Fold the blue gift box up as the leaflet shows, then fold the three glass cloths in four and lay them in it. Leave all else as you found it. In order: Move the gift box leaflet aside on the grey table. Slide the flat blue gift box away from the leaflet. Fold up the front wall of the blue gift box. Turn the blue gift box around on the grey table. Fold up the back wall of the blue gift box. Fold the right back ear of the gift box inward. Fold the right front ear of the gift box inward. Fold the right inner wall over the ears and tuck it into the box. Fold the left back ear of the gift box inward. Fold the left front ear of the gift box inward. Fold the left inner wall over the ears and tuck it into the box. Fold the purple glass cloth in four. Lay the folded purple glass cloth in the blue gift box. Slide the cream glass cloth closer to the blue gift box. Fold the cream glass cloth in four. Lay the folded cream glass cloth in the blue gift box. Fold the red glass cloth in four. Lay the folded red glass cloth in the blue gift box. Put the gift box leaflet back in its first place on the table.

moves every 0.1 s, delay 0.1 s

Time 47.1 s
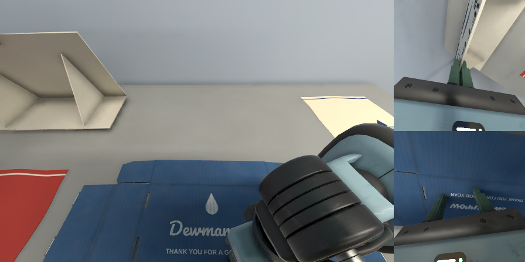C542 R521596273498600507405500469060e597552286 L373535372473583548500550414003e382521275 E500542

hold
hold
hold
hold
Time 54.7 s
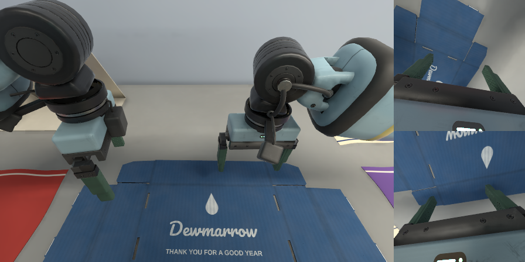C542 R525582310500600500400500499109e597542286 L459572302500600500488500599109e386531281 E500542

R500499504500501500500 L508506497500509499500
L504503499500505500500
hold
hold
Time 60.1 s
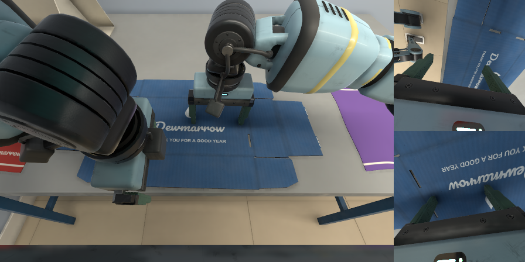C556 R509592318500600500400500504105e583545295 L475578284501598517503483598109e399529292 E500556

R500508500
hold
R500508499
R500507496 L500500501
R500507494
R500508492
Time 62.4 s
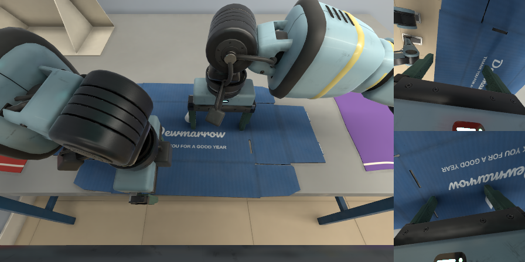C556 R509592314500600501400500504105e584545294 L475591287501599517503483598109e399535293 E500556

hold
hold
R500507498
hold
hold
hold
L500500501
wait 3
L500500501
L500500502
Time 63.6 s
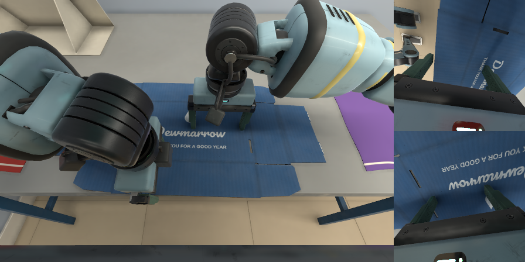C556 R509592314500600501400500504105e584545294 L475592287501598517503483598109e399536293 E500556

L500500503
L500500503
L500500503
L500500504
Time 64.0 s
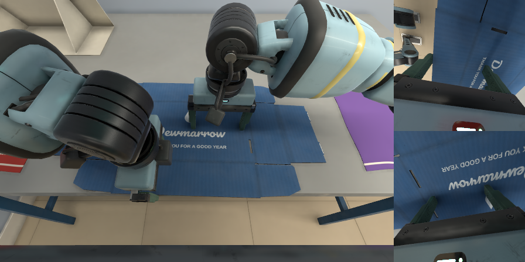C556 R509592314500600501400500504105e584545294 L475592288501599517503483598110e399536293 E500556

L500500500
hold
hold
hold
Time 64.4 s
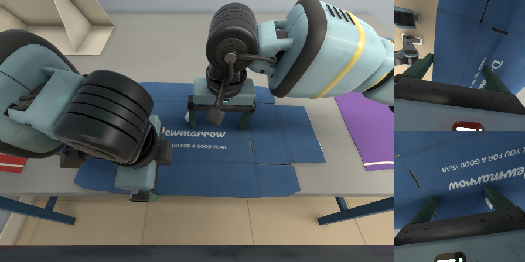C556 R509592314500600501400500504105e584545294 L475592288501599517503483598109e399536293 E500556

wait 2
R500508498 L500501503
L500501504
L500499504
L500498503
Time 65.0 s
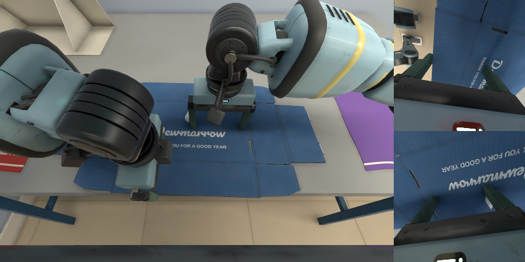C556 R509592314500600501400500504105e584545295 L475592288501599517504483599110e399537293 E500556

L500496503501500500500
L500494503
L500493503
L500492504
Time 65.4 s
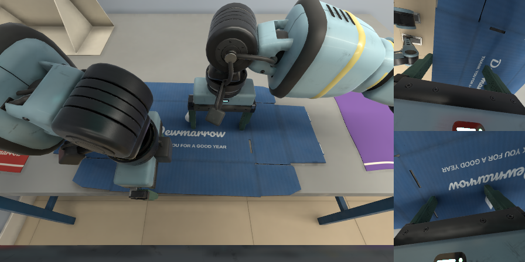C556 R509592314500600501400500504105e584545294 L475590289501599517504483598110e399536293 E500556

L500492504
L500492504
L501492505
L501491505
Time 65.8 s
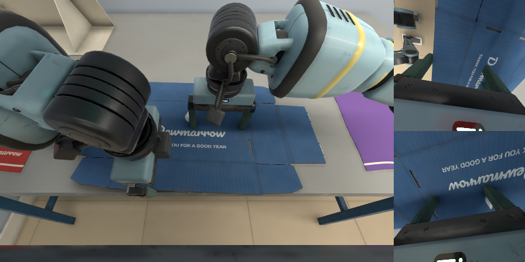C556 R509592314500600501400500505105e584545294 L475587289500599517504483598110e399534292 E500556

L501491505
L501492505
L501492506
L501493506
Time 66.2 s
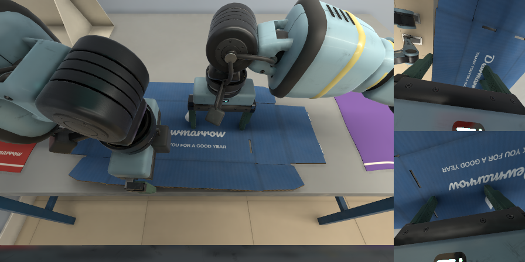C556 R509592314500600501400500505105e584545294 L475585290500599517504483598110e399533292 E500556

L501495505
hold
hold
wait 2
L501496505
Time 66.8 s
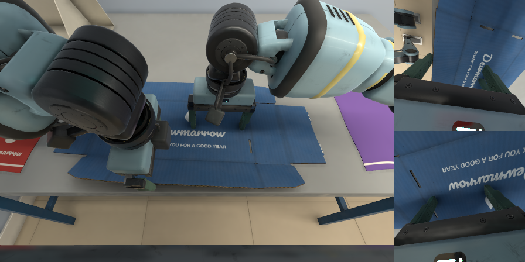C556 R509592314500600501400500505105e584545294 L475584291500599517504483598110e399532292 E500556

L501493506
L501491508
L501490510
L501490511
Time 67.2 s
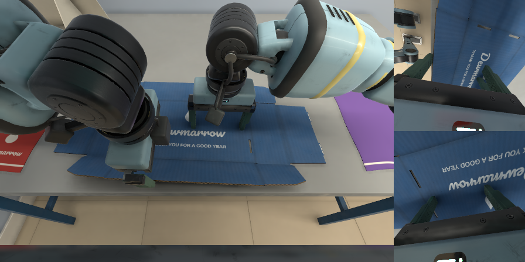C556 R509592314500600501400500505105e584545294 L475582292500599517504483598110e399531292 E500556

L501491511
L501492512
L501492513
L501493513
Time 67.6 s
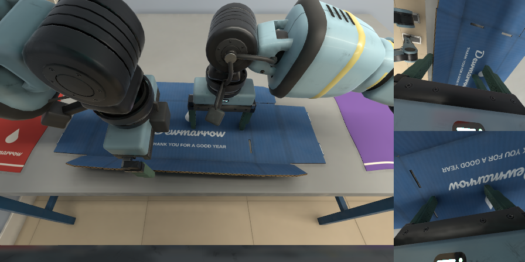C556 R509592314500600501400500505105e584545295 L475578295500599516504484599110e398529292 E500556

L501495514
L501497514
L501499515
L501500514
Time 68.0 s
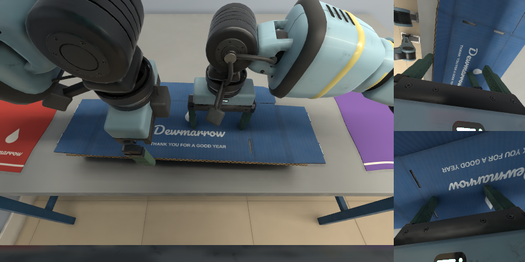C556 R509592314500600501400500505105e584545295 L476575300500599516504484599110e399529292 E500556

L500501513e501499500
L500501513e501499500
L500501513501500500500e500500500
L500502512e500499500
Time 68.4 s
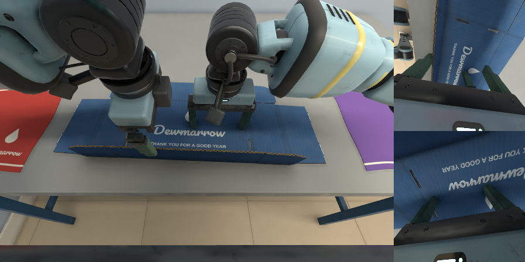C556 R509592314500600501400500505105e584545295 L476575305501599516504484599110e399528292 E500556

L500502511
L500502510
L500502510
R500507497
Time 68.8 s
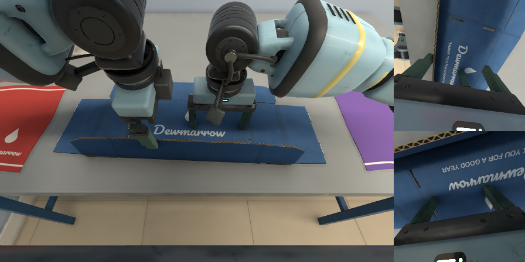C556 R509592314500600501400500505105e584545294 L476575308501599516504484599110e399528292 E500556

hold
R500508497
hold
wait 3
L500502505
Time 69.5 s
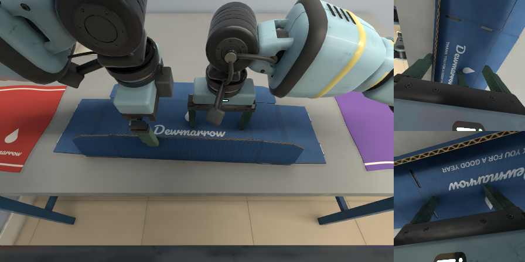C556 R509592314500600501400500505105e584545294 L476575309501599516504484599110e399528292 E500556

L500503507
L500503508
L500504507
L500504506
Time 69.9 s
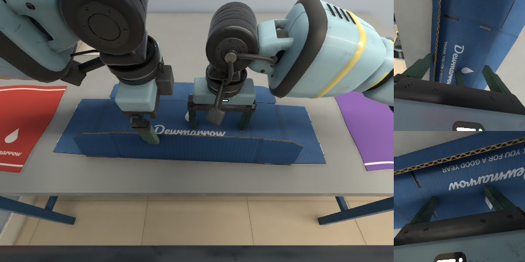C556 R509592314500600501400500505105e584545294 L476576311501599516504484599110e400529292 E500556

L500503504
hold
hold
L500501499
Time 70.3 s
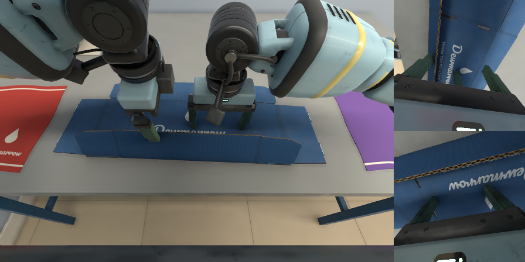C556 R509592314500600501400500505105e584545294 L476576312501599516504484599110e400529292 E500556

L500500496
L500499493
L499499491
L499499490
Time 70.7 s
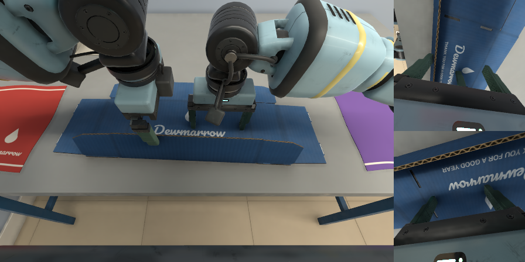C556 R509592314500600501400500505105e584545294 L476575309501599517504483598110e399529292 E500556

L499500490
L500500492
L500500494
L500500497
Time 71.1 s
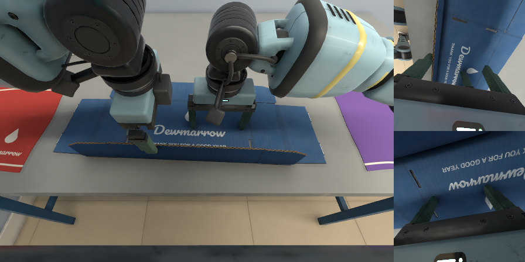C556 R509592314500600501400500505105e584545294 L476575305500599517504483598110e399528292 E500556

L500500499
hold
hold
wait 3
L500500506
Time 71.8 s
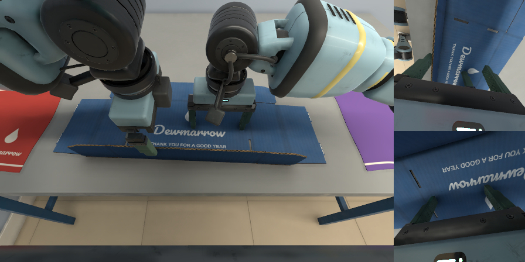C556 R509592314500600501400500505105e584545294 L476575304500598517504483598110e399528292 E500556

L500500512
L501501515
L501502516
L500504515
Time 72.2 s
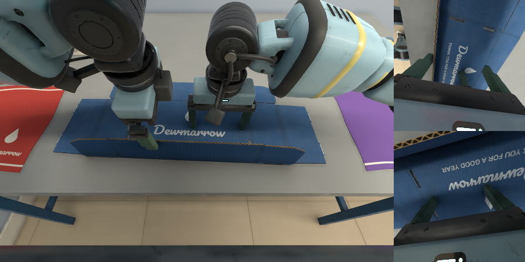C556 R509592314500600501400500505105e584545294 L476575308500599517504483598110e399529292 E500556

L500506514
L500507513
L500507511
L500507509
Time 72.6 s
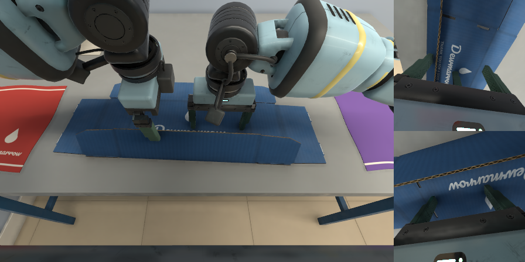C556 R509592314500600501400500505105e583545294 L476577314501599517504483599110e400530293 E500556

L500506506
hold
L500503502
hold
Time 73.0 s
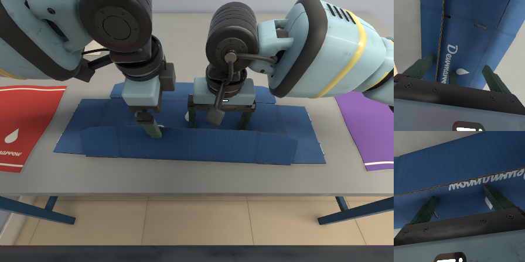C556 R509592314500600501400500505105e583545294 L476578316501599517504483599110e400531293 E500556

L500502501e498497499
L500499497
L499496492
L499495488
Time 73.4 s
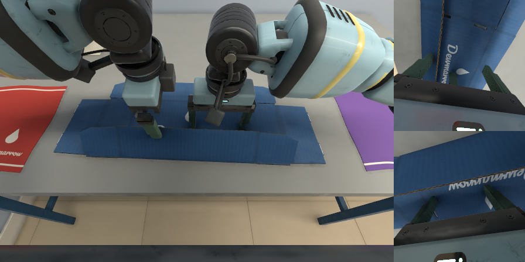C556 R509592314500600501400500505105e584545294 L476578315501599517504483598110e400530293 E500556

L499495485
L500496484
L500497484
L500496485
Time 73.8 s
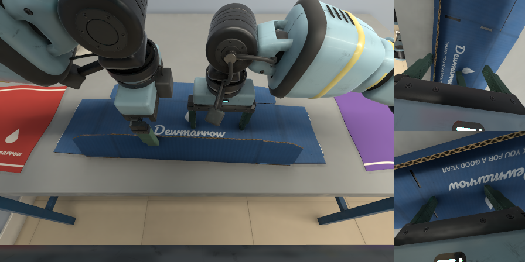C556 R509592314500600501400500505105e584545294 L476576309501599517504483598110e399529292 E500556

L499494486
L500496492
L500499498
hold
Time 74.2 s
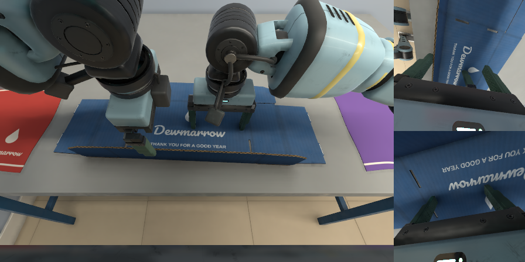C556 R509592314500600501400500504105e584545294 L476574303501598518504482598110e399528292 E500556

hold
hold
L500503508
L501506516
L501507520
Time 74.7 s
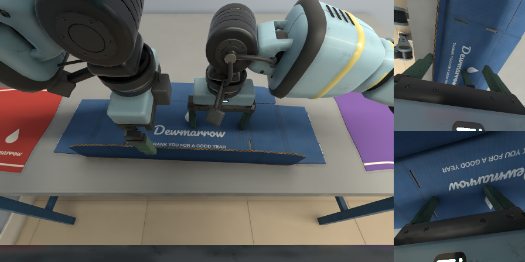C556 R509592314500600501400500504105e584545295 L476574305501599517504483598110e399528292 E500556

L501506520e502500501
L501507519
L501509518
L500511515
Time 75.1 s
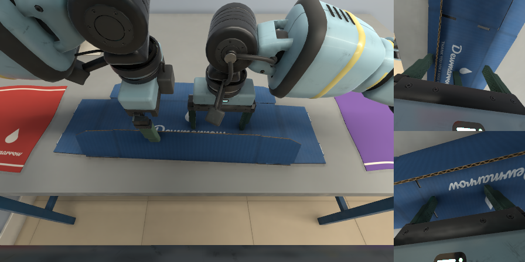C556 R509592314500600501400500504105e584545294 L476577313500599517504483599110e400529292 E500556

L500511512
L500510509
L500509507
L500508505
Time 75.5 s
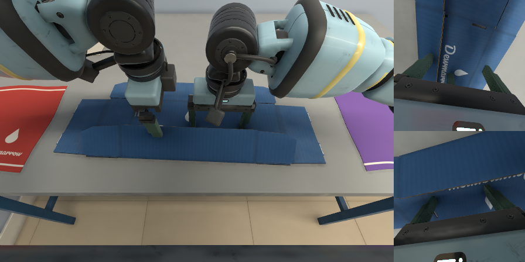C556 R509592314500600501400500504105e584545295 L476580318501599516504484599110e401531293 E500556

L500507504
hold
hold
hold
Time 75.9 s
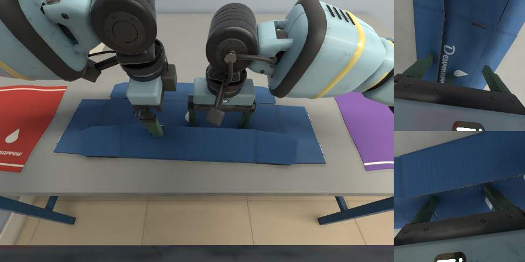C556 R509592314500600501400500504105e584545295 L477581318501599516504484599110e401532293 E500556

hold
hold
L500504502
L500500499
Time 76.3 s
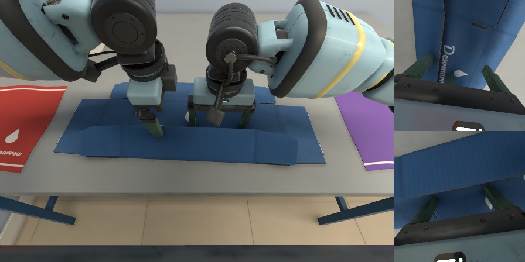C556 R509592314500600501400500504105e584545295 L477581318501599516504484599110e401532293 E500556

L499496495
L499492490
L499490485
L500491482
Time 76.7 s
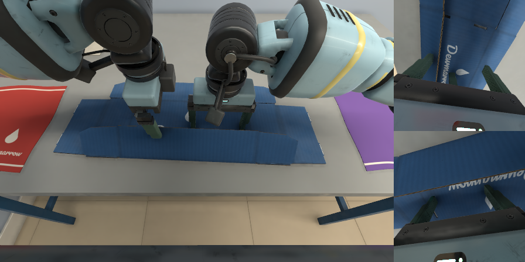C556 R509592314500600501400500504105e584545294 L476578315501599517504483599109e400531293 E500556

L500493482
L499494483
L499494484
L500494485
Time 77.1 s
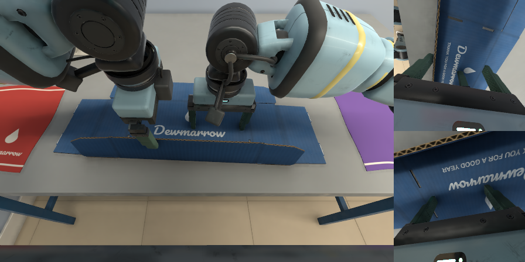C556 R509592314500600501400500504105e584545294 L476575307501598517504483598110e399529292 E500556

L500495487
L500498492
hold
hold
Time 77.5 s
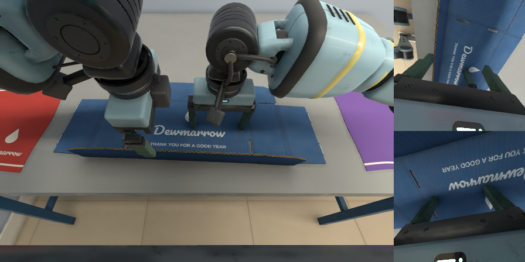C556 R509592314500600501400500504105e584545294 L476573303501598518504482598109e399528292 E500556

L500500500
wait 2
L500497496e499495499
L500493491e498491498
L500490491
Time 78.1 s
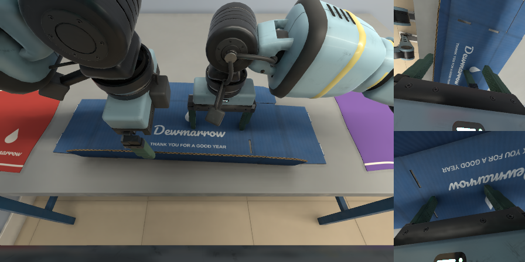C556 R509592314500600501400500504105e584545294 L476572301501598517504483598109e399527291 E500556

L500489495
L500493498
hold
L500500500
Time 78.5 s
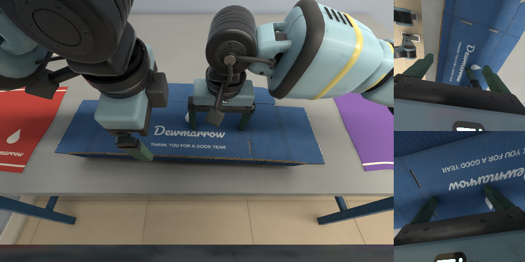C556 R509593314500600501400500504105e584545294 L476569299501598517504483598109e399525291 E500556

hold
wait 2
L500509501
L500517503
L500517510
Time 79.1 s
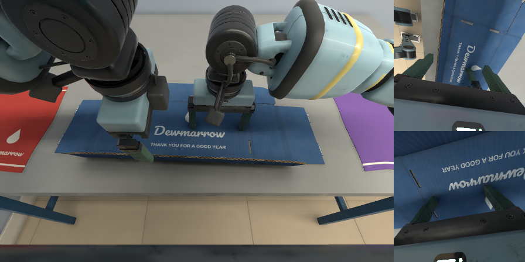C556 R509593314500600501400500504105e584545294 L476572299500598517504483598109e399526291 E500556

L501513517
L501507521
L501503523
L500503523
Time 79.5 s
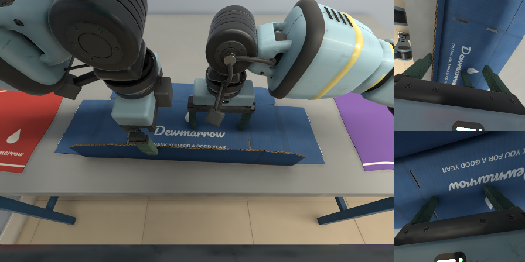C556 R509593314500600501400500504105e584545294 L476576307500599517504483598110e399530292 E500556

L500507523
L501511522
L501514519
L501516515
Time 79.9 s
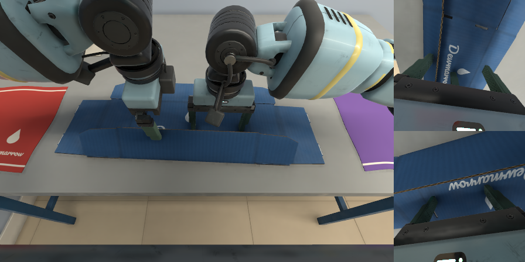C556 R509593314500600501400500504105e584545295 L476579316500599517504483599110e400532293 E500556

L500517512
L500517509e501504501
L500519509
L500520508
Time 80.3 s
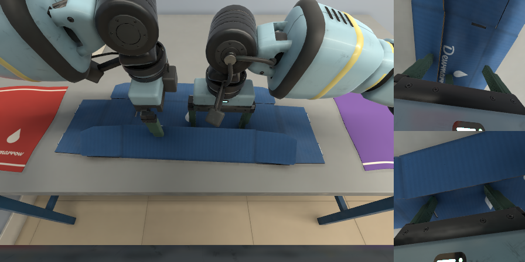C556 R509592314500600501400500504105e584545295 L477582319501599514505486599110e401533294 E500556

L500520507504499500500
L500519507
R500509498 L500519506
hold
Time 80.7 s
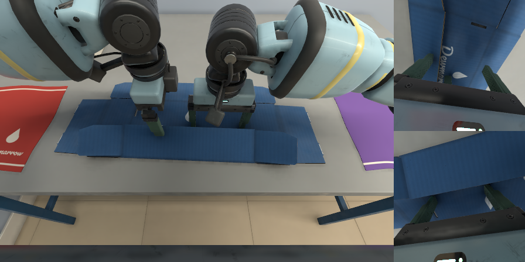C556 R509592314500600501400500504105e584545295 L477584320501599512505488599110e402534294 E500556

hold
hold
hold
R500508498 L500512503
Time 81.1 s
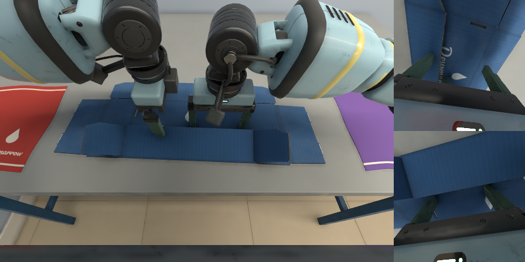C556 R509592314500600501400500504105e584545295 L477585321500599513504486599109e402534294 E500556

hold
hold
hold
hold
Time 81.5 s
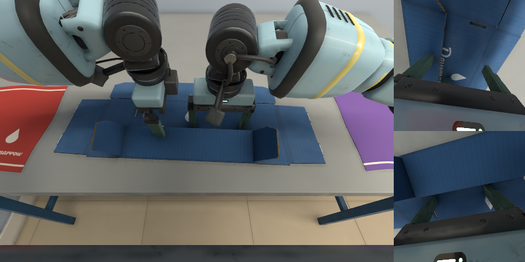C556 R509592314500600501400500504105e584545295 L477586321500599515504485599109e402535294 E500556

hold
L500503500
L500498498
L500493496
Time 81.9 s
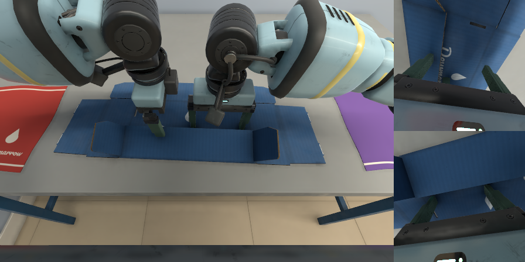C556 R509592314500600501400500504105e584545295 L477585320500599515504485599109e401534294 E500556

L500489493
L499488490
L499487487
L500488484
